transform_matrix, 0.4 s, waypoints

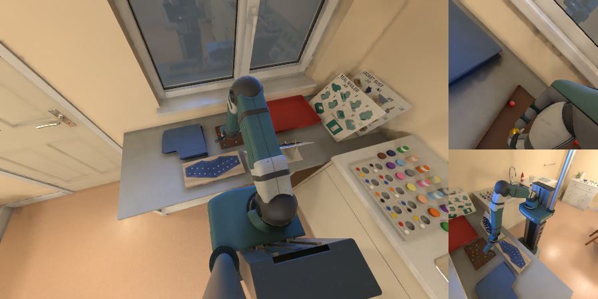R 591 54 78, 1 0 -100, 100 7 1, 3, tips 15 33 124, 16 58 126, 6 44 69. Base. Camera 6 161 933, 50 -9 -86, -19 -98 0
matrix: -0.073 0.997 0.005 0.591 0.997 0.073 0.001 0.054 0.000 0.005 -1.000 0.078; gripper: 0.003; thumb: 0.015 0.033 0.124; index: 0.016 0.058 0.126; middle: 0.006 0.044 0.069
base: 0.000 0.000 0.000

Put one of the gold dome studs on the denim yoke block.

matrix: -0.041 0.999 0.001 0.498 0.999 0.041 0.003 0.034 0.003 0.001 -1.000 0.082; gripper: 0.000; thumb: 0.015 0.037 0.123; index: 0.017 0.054 0.124; middle: 0.006 0.044 0.068
